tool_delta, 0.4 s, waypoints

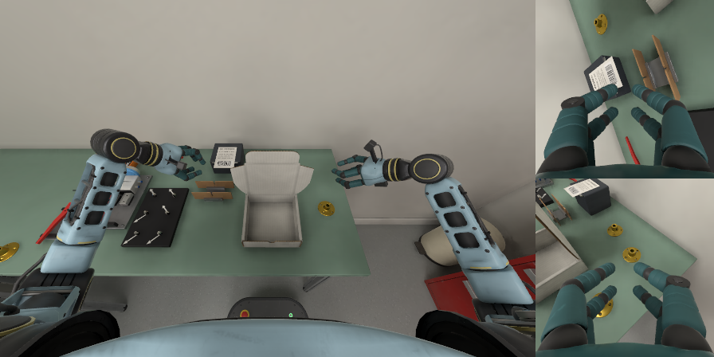R 238 445 374, -59 64 49, 64 0 76, 23, tips 19 -20 131, 19 20 131, -19 20 131, -19 -20 131. L -234 434 392, 42 79 45, -35 60 -72, 18, tips 19 17 131, 19 -17 131, -19 -17 131, -19 17 131. Base. Head 0 52. Camera 1432, 0 79 61, 100 0 0

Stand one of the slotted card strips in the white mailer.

R500500500500500500500t500500500i500500500m500500500r500500500 L514547521464547430501t500500500i500499500m500500500r500501500 B500500500 E499500
